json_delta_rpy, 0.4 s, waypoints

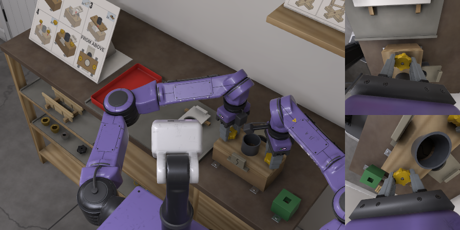R 534 -16 98, 1 0 -100, 73 68 0, 40. L 547 140 98, 0 0 -100, 95 -31 0, 40. Base. Camera -339 -262 1199, 56 39 -73, 58 -81 1

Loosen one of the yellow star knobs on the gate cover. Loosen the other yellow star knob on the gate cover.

{"right": {"position": {"x": -0.4, "y": 0.9, "z": -0.1}, "rotation": {"roll": 0.0, "pitch": 0.0, "yaw": 27.8}, "grip": 0.00}, "left": {"position": {"x": -0.1, "y": -1.3, "z": -0.3}, "rotation": {"roll": 0.0, "pitch": 0.0, "yaw": 27.8}, "grip": 0.32}}
